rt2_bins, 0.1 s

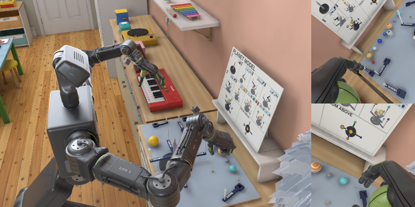R 562 -182 954, 3 15 -99, 100 -9 1, 43, tips 15 18 124, 23 76 125, 6 76 126, -10 41 66, -22 39 59. L 393 310 1025, 0 0 -100, -90 43 0, 96, tips 15 12 123, 24 -105 124, 6 -106 125, -10 -40 66, -22 -39 60. Base. Camera 139 -1040 1802, 17 82 -54, 97 -23 -5

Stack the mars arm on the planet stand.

0 138 118 128 125 129 100 140 128 128 128 128 128 128 128 128 128 128 128 128 128 128 128 128 128 128 128 128 128 0 128 128 128 128 128 128 128 128 128 128 128 128 128 128 128 128 128 128
